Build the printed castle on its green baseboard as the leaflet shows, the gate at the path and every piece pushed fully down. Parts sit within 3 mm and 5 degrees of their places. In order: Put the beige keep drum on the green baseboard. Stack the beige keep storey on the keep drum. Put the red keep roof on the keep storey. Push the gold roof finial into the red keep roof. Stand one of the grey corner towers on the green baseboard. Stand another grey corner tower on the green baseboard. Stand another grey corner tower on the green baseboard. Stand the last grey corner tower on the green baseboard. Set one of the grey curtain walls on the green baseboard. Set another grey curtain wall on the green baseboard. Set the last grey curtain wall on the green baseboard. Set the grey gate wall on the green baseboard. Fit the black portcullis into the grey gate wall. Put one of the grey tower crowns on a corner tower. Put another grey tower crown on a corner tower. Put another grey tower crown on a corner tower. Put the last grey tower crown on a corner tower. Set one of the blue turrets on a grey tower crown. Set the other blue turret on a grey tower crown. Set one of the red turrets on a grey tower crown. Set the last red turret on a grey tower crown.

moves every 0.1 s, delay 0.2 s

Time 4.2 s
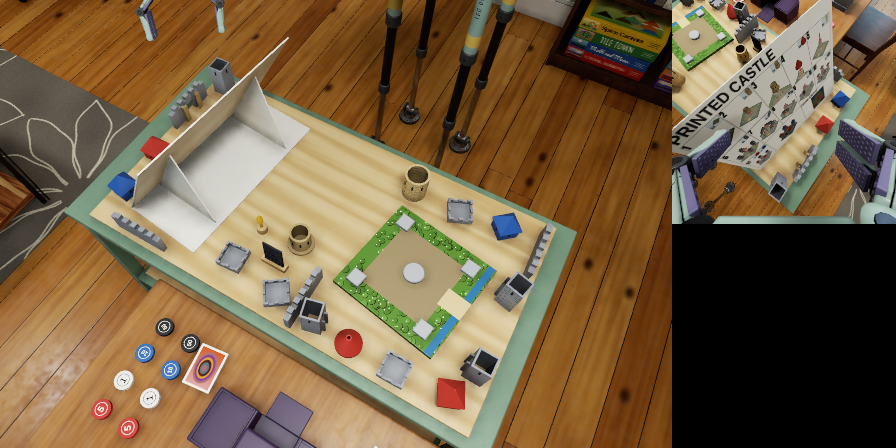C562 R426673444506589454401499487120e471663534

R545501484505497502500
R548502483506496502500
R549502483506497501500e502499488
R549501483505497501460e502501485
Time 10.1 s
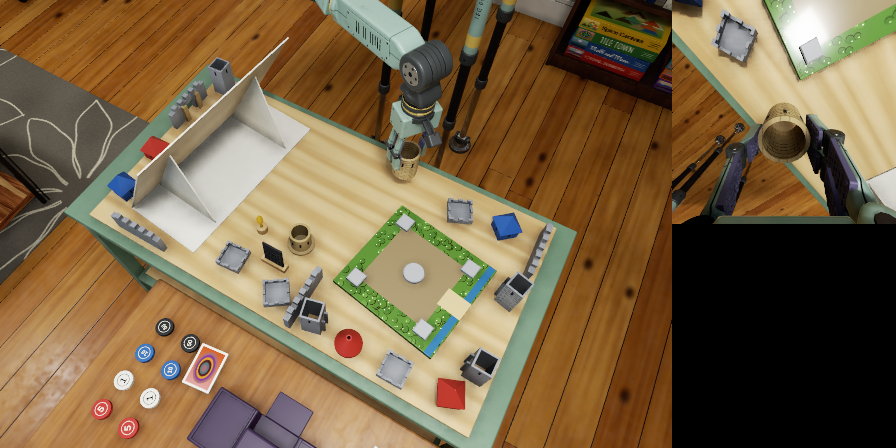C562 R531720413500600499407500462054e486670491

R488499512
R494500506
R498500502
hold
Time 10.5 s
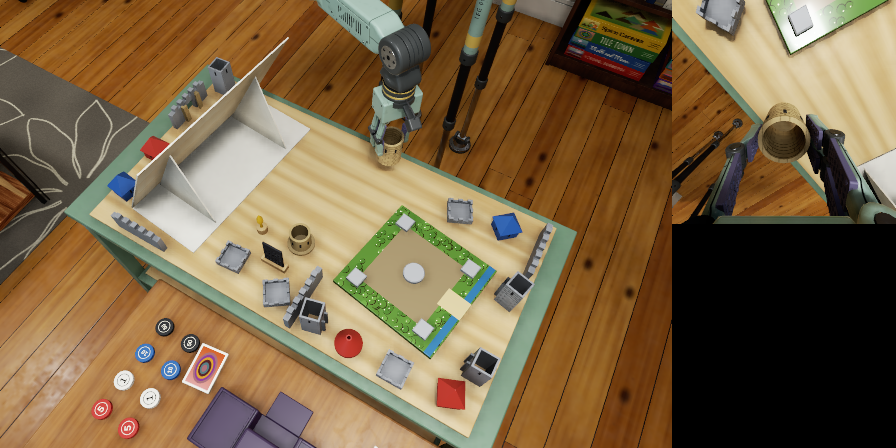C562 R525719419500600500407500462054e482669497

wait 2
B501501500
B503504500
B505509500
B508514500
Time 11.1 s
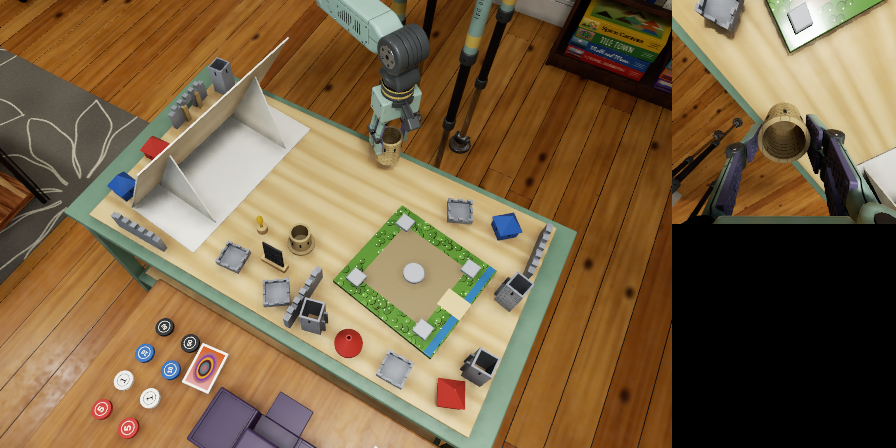C562 R525719418500600500407500462054e482669497

B512519500
B515523500
B517526500
B519530501
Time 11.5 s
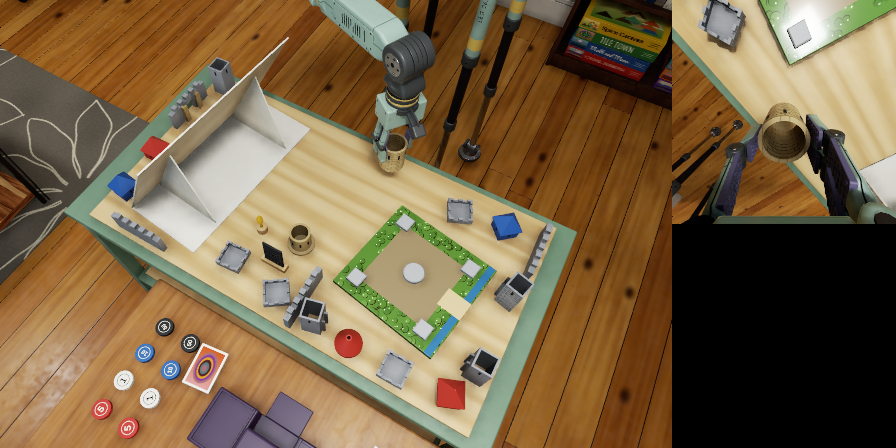C562 R528719411500600500407500462054e485669488

B520533501
B522536500
B524538500
B526541500
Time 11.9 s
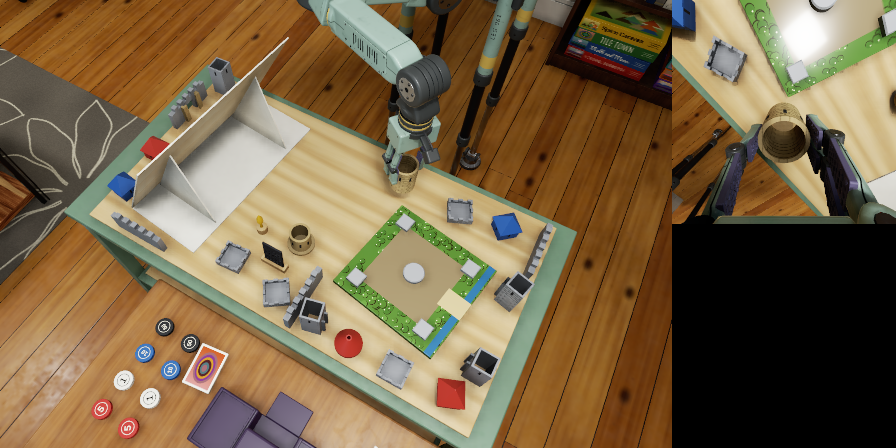C562 R534719396500600500408500462054e491669472

B526542501
B526542501
B527543500
B527542500
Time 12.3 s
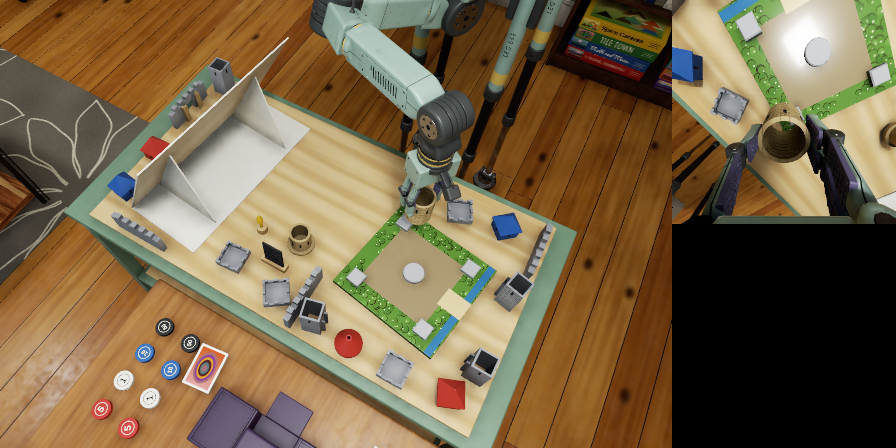C562 R542719376500600500408500462054e499669451

B526541500
B526540500
B524539500
B523537501
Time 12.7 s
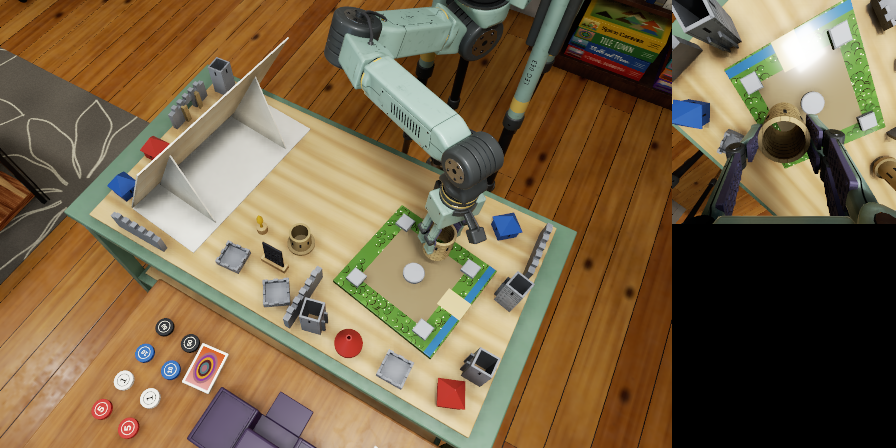C562 R549719355500600500408500462054e506669431

B520533501
B519530500
B516525500
B514522500
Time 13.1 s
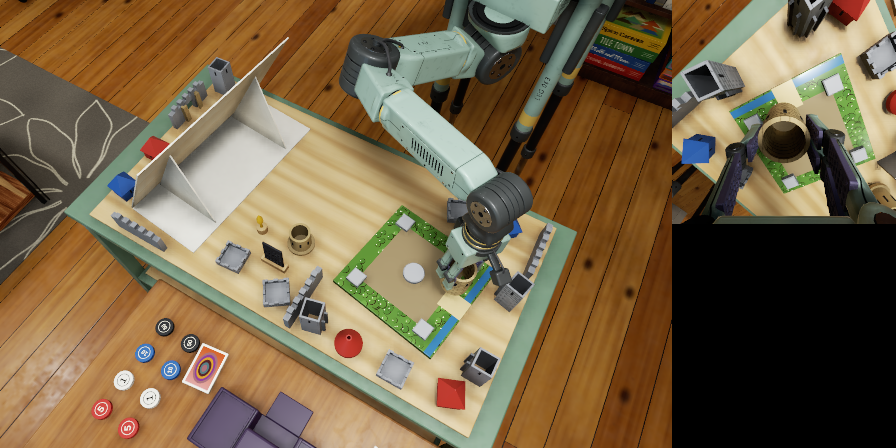C562 R556719337500600500408500462054e513669414

B511518500
B508513500
B505508500
hold
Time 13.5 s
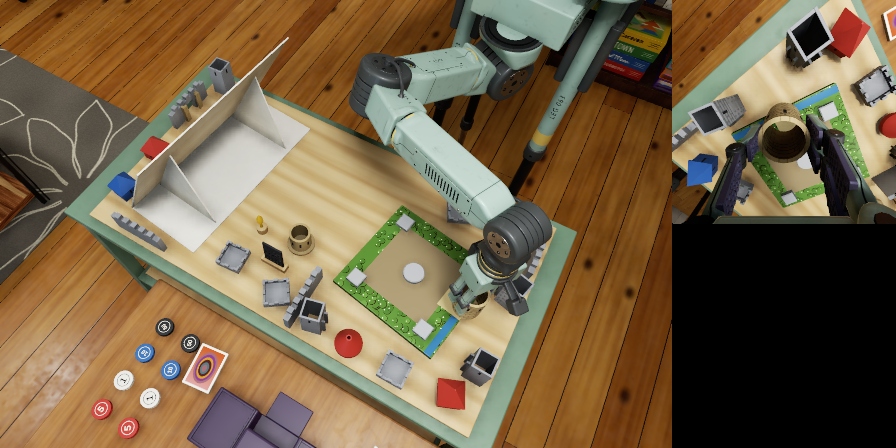C562 R560720327500600500408500462054e516669405

hold
hold
hold
hold
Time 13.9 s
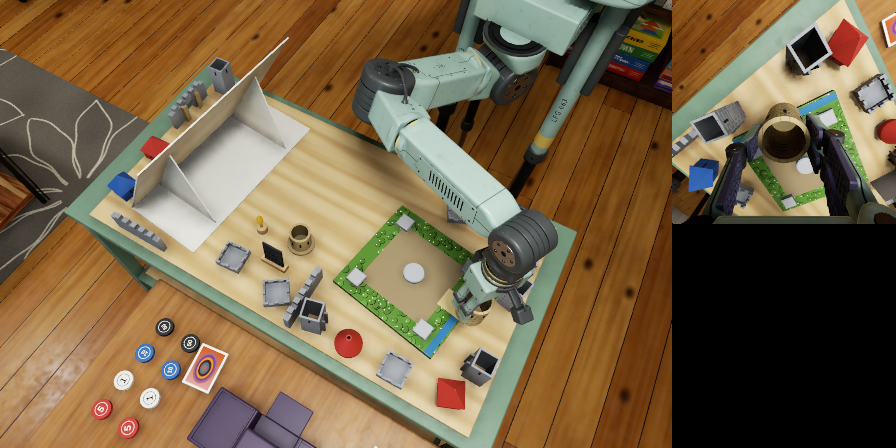C562 R560719326500600500408500462054e517669405

R496499504500499500500
R491497509500497500500
R483494516500495500500
R477493523500493500500
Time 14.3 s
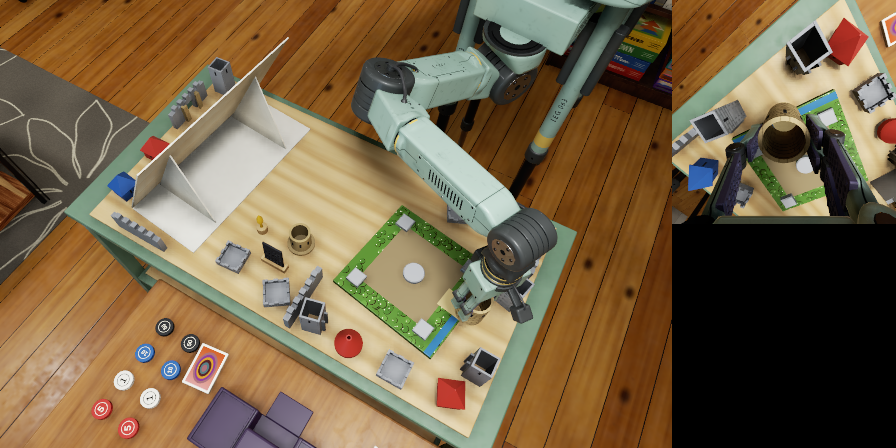C562 R559719327500600500408500461054e515669407

R471492529500491500500
R467491532501490500500
R469496531501490500500
R474504526501491500500
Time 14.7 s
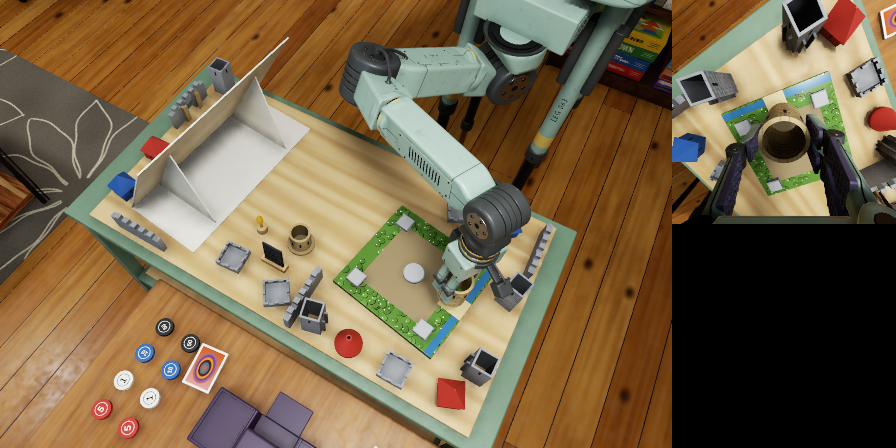C562 R548716338500600499413499450054e508670421

R479516520501494500500
R486524514501496500500
R493521507
R497513502
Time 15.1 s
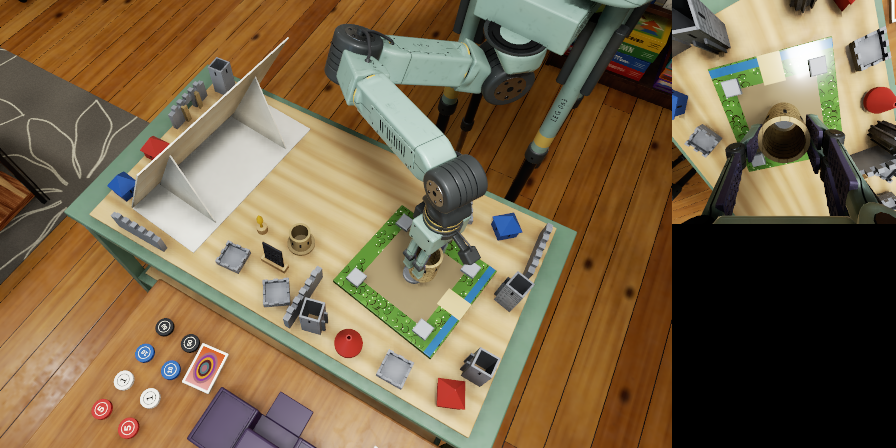C562 R538720349500600500420500441054e503674432

R500506500
R500503500
R500502500
hold
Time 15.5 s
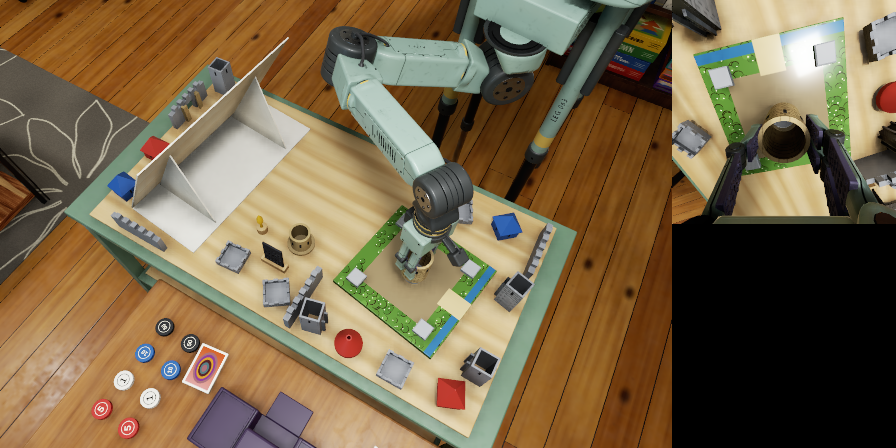C562 R536725350500600500420500439054e502676433

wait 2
R500500500
R500502501
R501504501
R500505501
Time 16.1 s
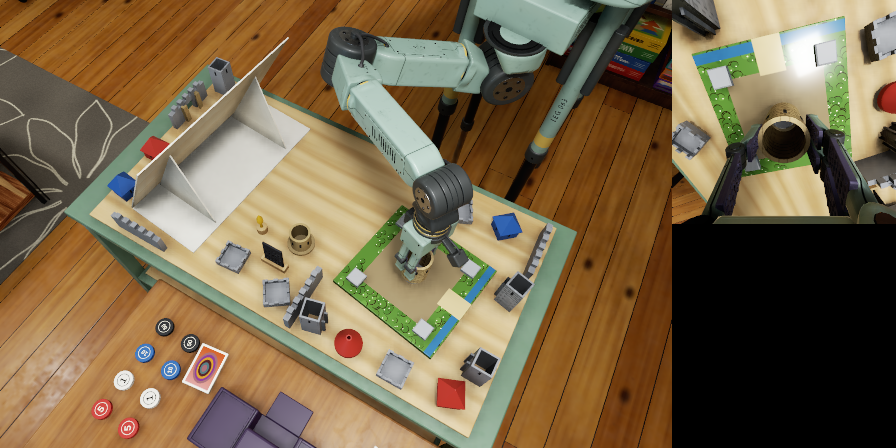C562 R536726350500600500420500440054e502677433

R500506500
R500506500
R500505500
R500505500
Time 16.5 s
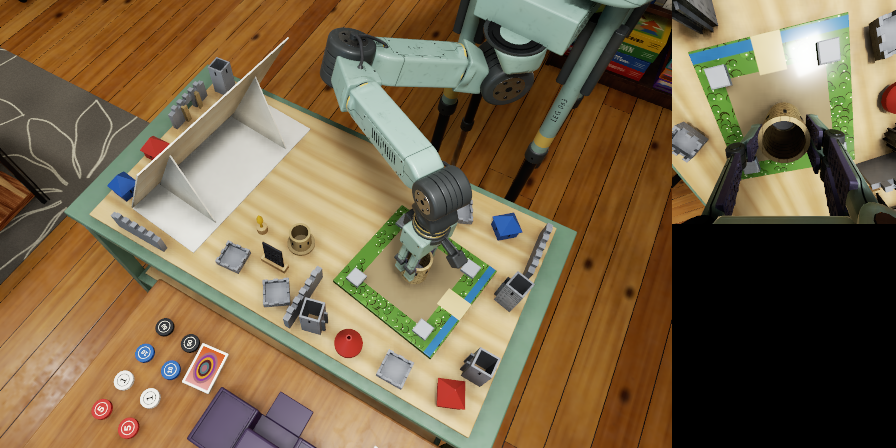C562 R536728350500600500420500440054e501678433

R500506500
R500504500
hold
hold
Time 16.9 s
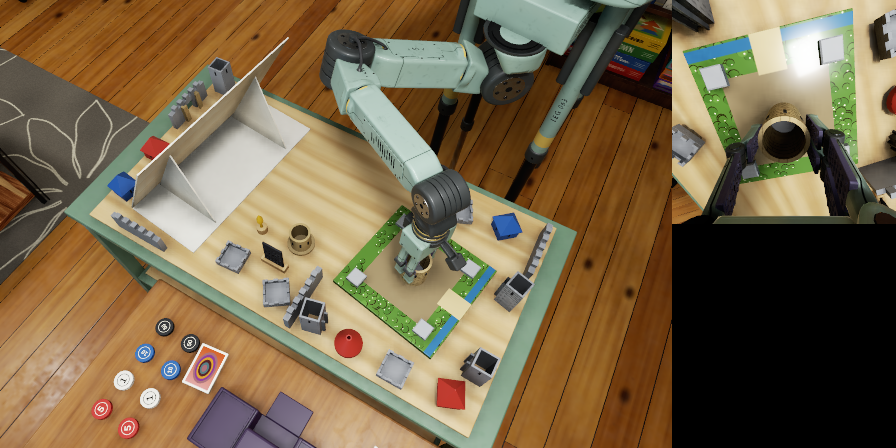C562 R536730350500600500420500440054e501679433

R500501500500500500515
hold
R500501500
hold
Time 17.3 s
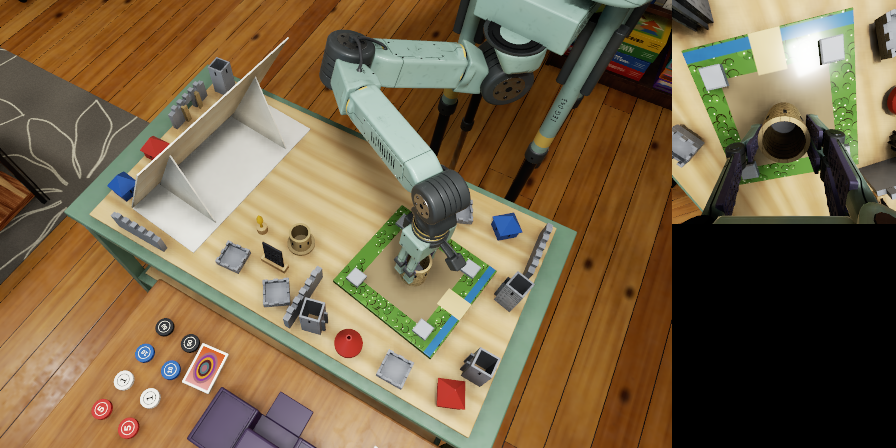C562 R536730350500600500420500440058e501679433

hold
hold
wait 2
R500493500
R500484500
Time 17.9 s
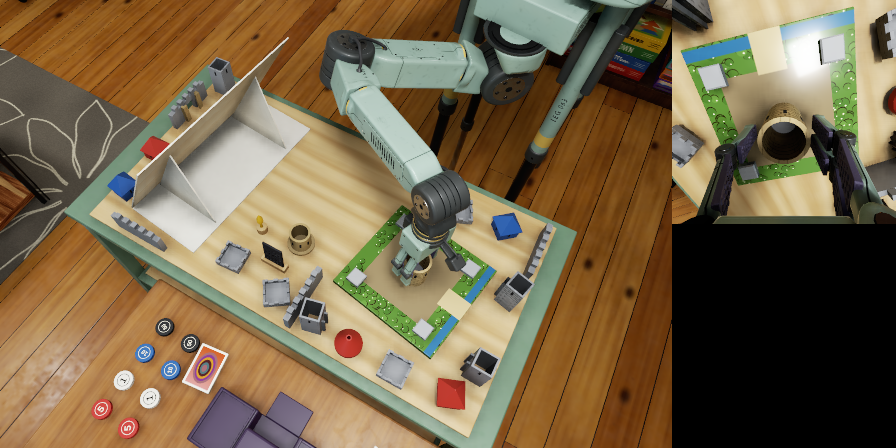C562 R536731350500600500420500440069e501679433

R498472501
R495464502
R485466504
R473475508500500500491
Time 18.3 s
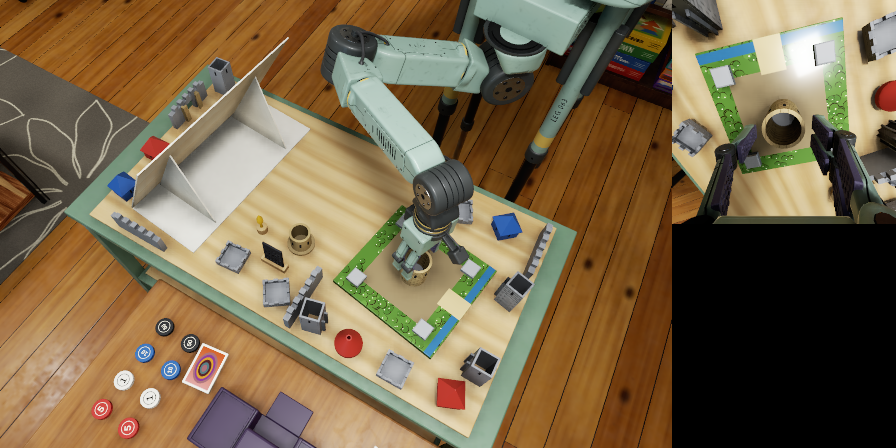C562 R535719351500600500420500440069e502674434

R462490511
R453500514
R449506515
R449507515
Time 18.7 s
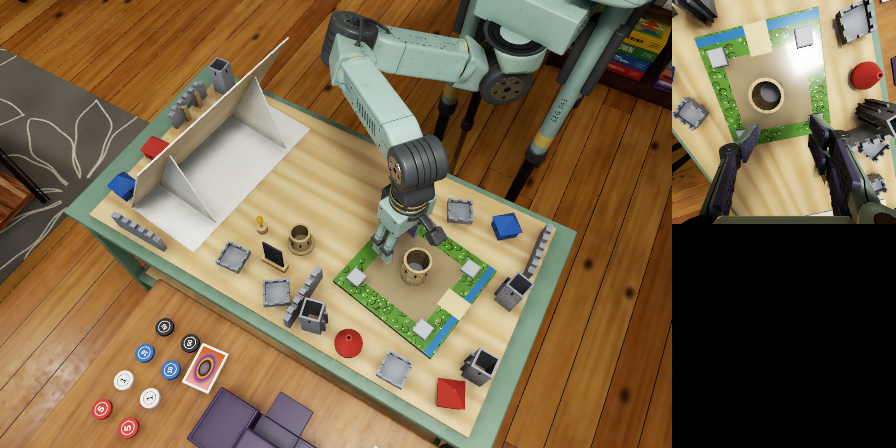C562 R519713355500600500420500440060e501673442

R448507516
R448507516e499501518
R450507515e501495515
R451508514e500499511
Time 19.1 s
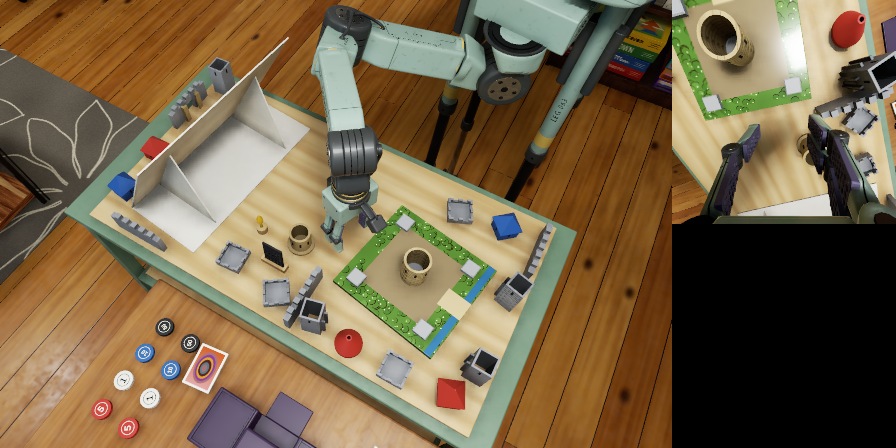C562 R497716362501600500420500439060e500676450

R458514512
R470520509
R482519505
R492514502
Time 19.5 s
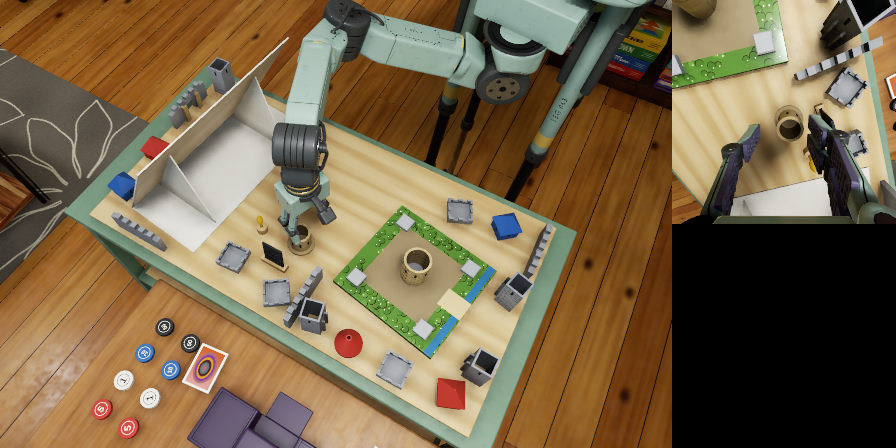C562 R478722368500600500420500440060e499679454

R498508501
R500504500
R500502500
hold
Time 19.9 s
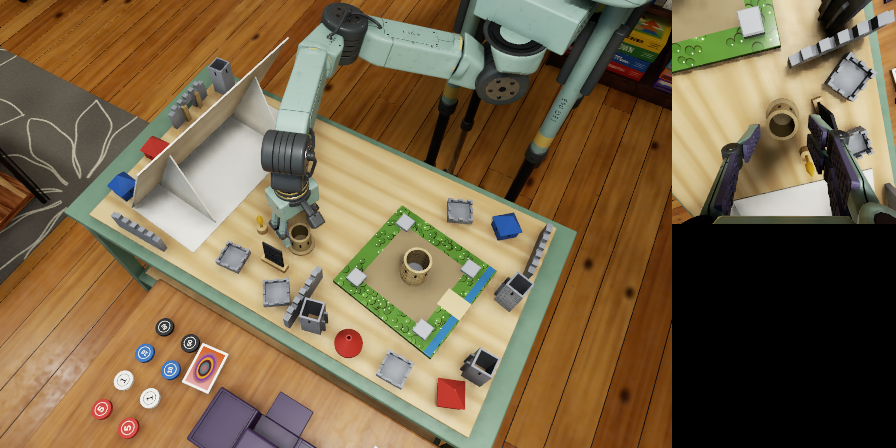C562 R476727368500600500420500439060e498681455

hold
hold
R501504500
R502509501501499500500
R502516501
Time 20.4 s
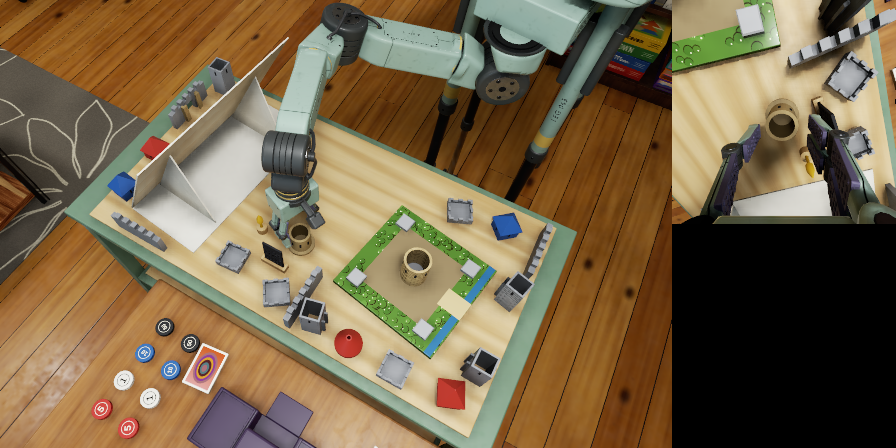C562 R476728368500600500420500439060e498681455

R501521500
R500518500
R500512500
R500505500
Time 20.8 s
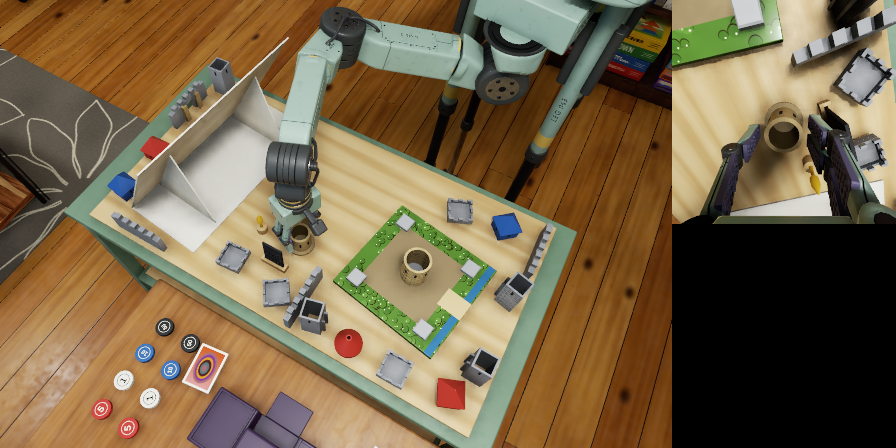C562 R477735369500600501421500439060e498685456

R500502500
hold
R500500500500500500474
hold
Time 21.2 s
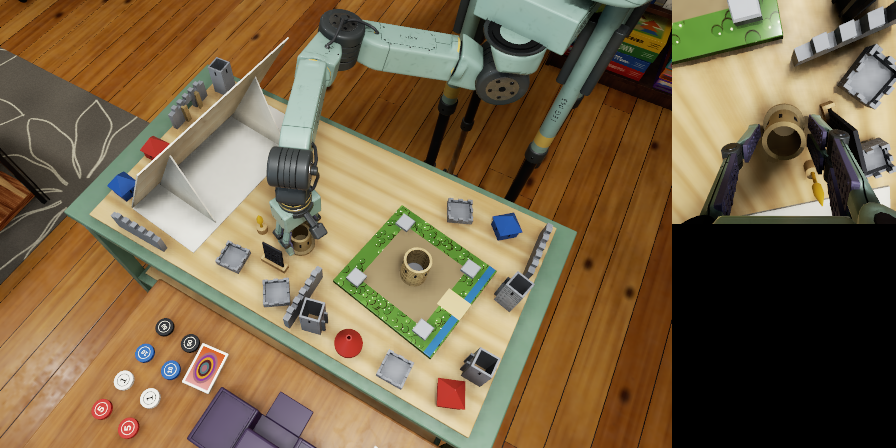C562 R477737369500600501421500439060e497685456

hold
hold
hold
hold
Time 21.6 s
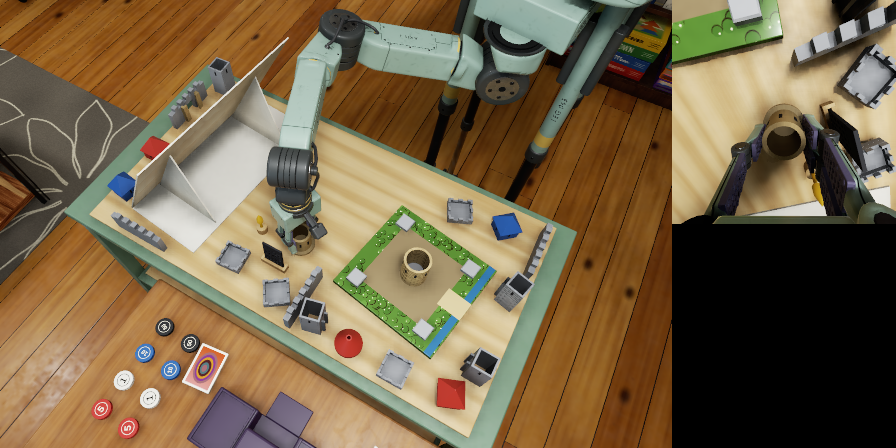C562 R477737369500600501421500439045e497685456

hold
hold
hold
hold
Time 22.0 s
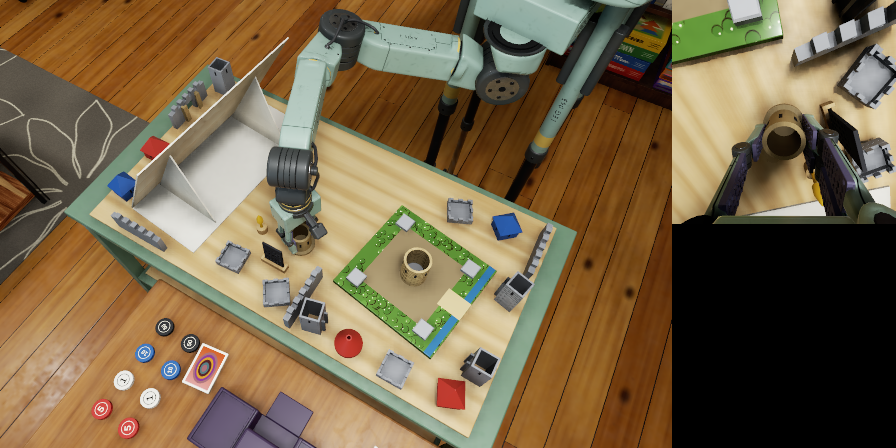C562 R477737369500600501421500439044e497685456

R500493500
R501484500
R507474498
R515468495500498500500
R528469491500496500500
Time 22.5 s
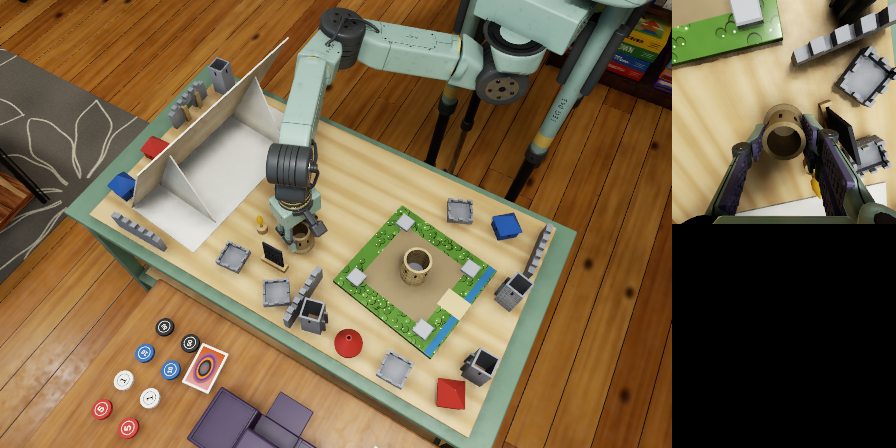C562 R477732369500600501421500439044e498682455

R539473488500495499500
R545476486500494499500
R548477485500494500500
R548477486500494500500
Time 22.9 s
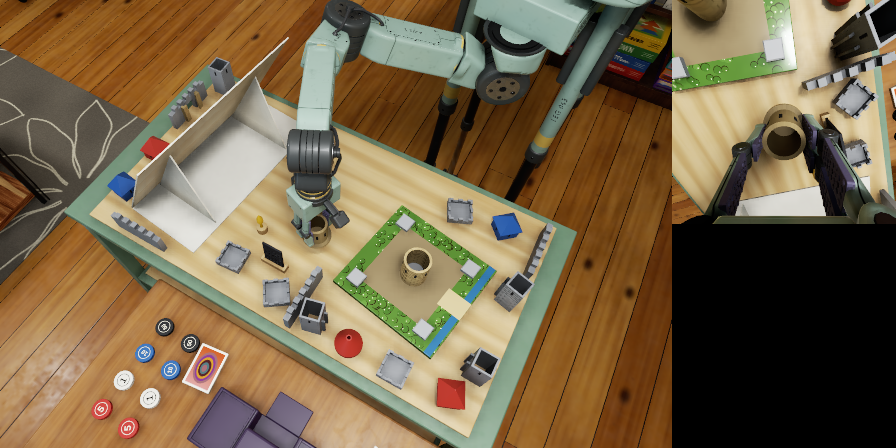C562 R491719364500600500425500434044e500675452

R548476485500494499500
R547476485500494499500
R546478485500494499500
R544484486500495499500
